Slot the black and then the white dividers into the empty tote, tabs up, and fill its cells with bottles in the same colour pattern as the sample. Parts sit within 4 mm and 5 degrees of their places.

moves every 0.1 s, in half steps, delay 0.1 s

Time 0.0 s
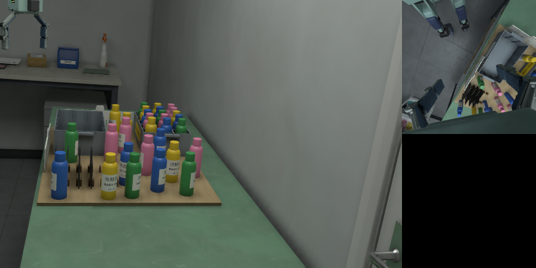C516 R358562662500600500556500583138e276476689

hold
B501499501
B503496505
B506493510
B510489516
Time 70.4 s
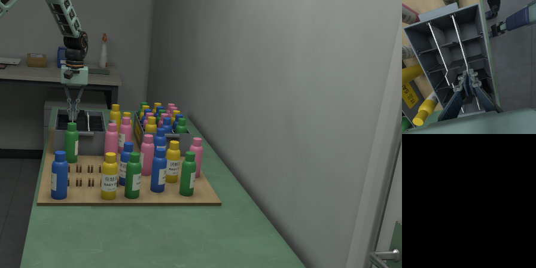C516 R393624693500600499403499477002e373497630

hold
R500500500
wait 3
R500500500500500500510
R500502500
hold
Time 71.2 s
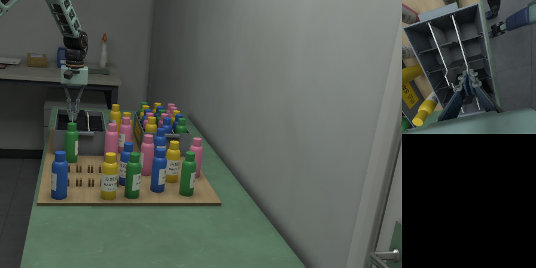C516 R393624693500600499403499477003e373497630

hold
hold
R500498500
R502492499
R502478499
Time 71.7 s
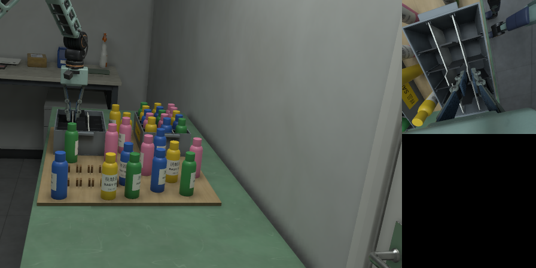C516 R393624693500600499403499477016e373497630

R506460499500502500500
R518438491502506499500
R536432482504514502528
R561440469507524503500
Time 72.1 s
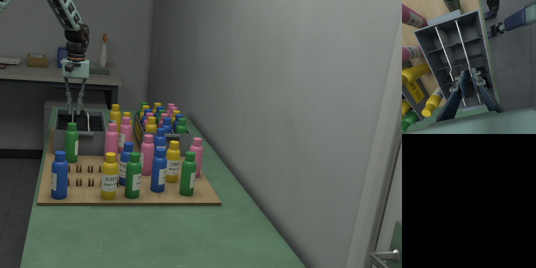C516 R395615692500600500402500479016e370493626

R580454462508532502500
R589466457510536501500
R589476457510534501500
R589482457509534499500
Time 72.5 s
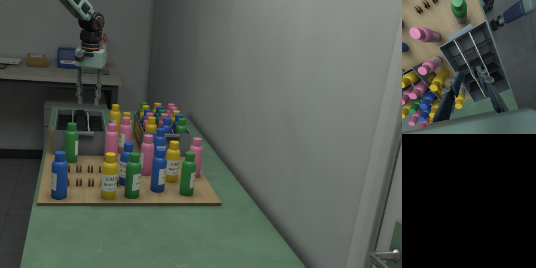C516 R409605686499600505400499498044e369490617

R589484457509534499500
R589486457510536496500
R587490458510536496500
R588492460510534496500
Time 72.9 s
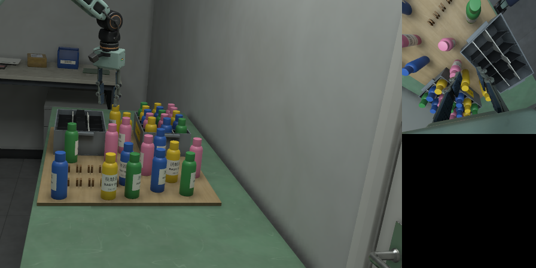C516 R431601674503599513404499528044e372492611

R590492459508534495500
R589494457508534495500
R589494457508534495500e523520481
R590496456507536493500e525522484
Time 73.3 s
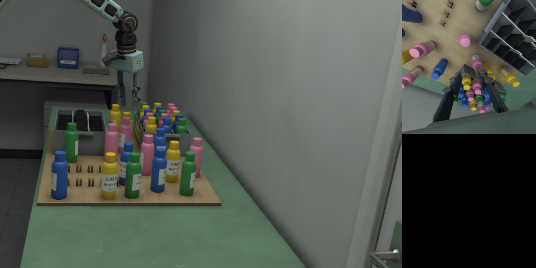C516 R450599665509598518414498552044e376495608

R589498457507536493500
R590498459506534491500
R590498459506534491500
R590498459506536491500
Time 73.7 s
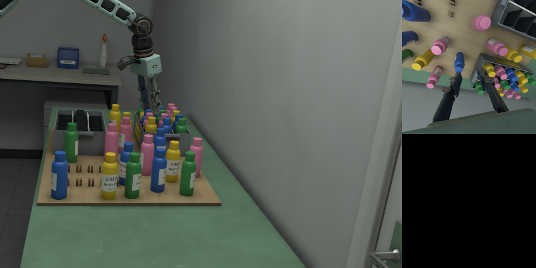C516 R470598655519596520431498573044e382501605

R590498456506536491500
R587500458505534490500
R587504458505534490500
R589510457504534488500
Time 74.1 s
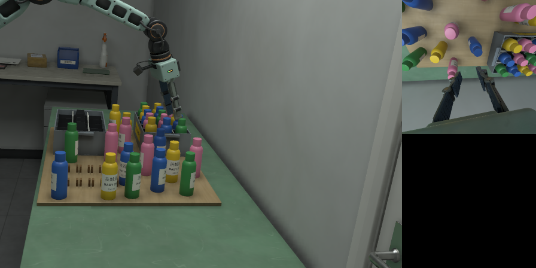C516 R490598645529594518453498588044e389508606

R577516461503530489500
R557524474502524492500
R537528484501516494500
R517526494
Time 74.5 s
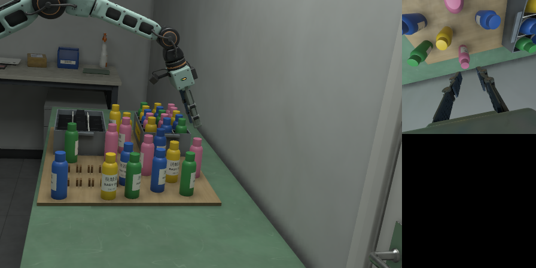C516 R506602637539591512474498597044e396518608

R503518498
R499510498
R500506500
hold
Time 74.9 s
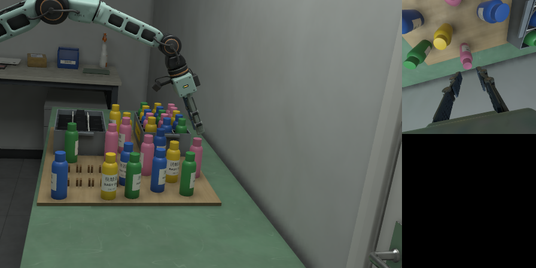C516 R508606636540591511477498597044e397520609

hold
hold
R502510499
R503522501498500501500
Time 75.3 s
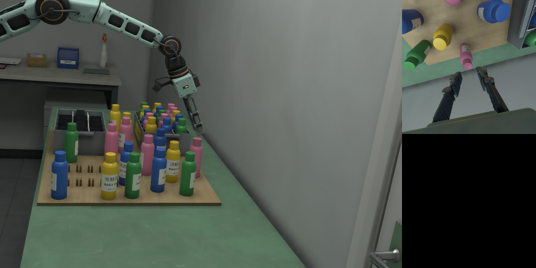C516 R508607636540591511477498597044e397520609

R503532501
R503534501
R502530499
R501520502499500498500
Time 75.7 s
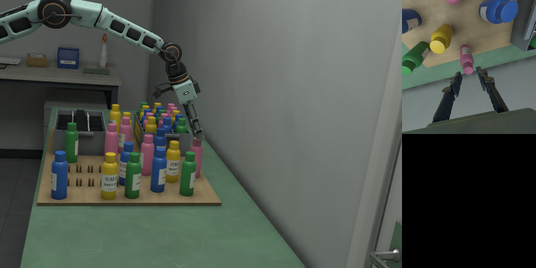C516 R509613636540591511477499597044e399524609

R498510501
R500506500
hold
hold
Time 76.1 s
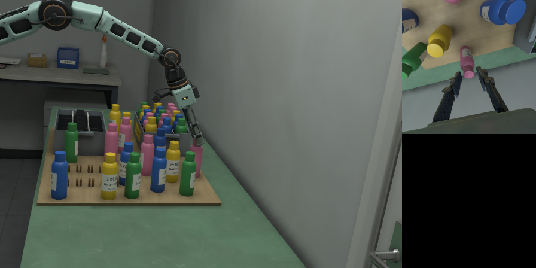C516 R509616636540591510477499597044e399524610

R500500500500500500460
R500500500500500500460
R500500500500500500460
R500500500500500500465
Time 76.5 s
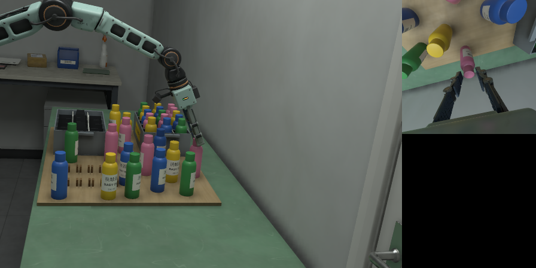C516 R509616636540591510477499597036e399525610

hold
hold
hold
hold
R498482501
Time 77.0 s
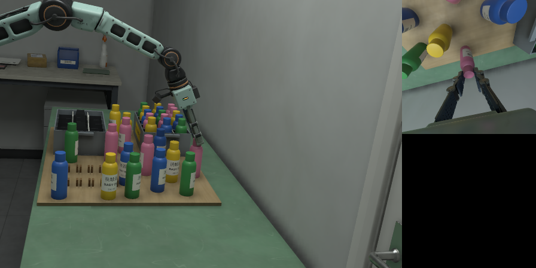C516 R509616636540591510477500597028e399525610

R497460502
R493432504
R487414510
R478404518
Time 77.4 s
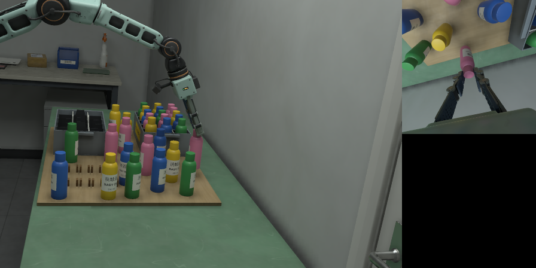C516 R508606637540591510477499597028e398521610

R467406527
R455416537
R443424549
R433440556e449444513
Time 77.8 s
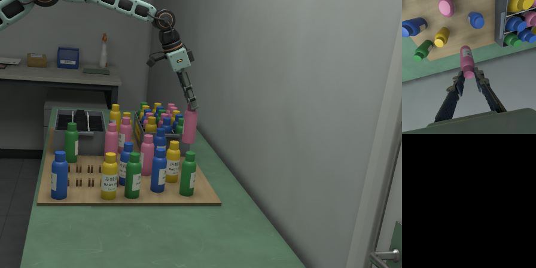C516 R500586644541591510477500597028e390509612

R426454563e450448514
R424472564
R420482568
R420490568
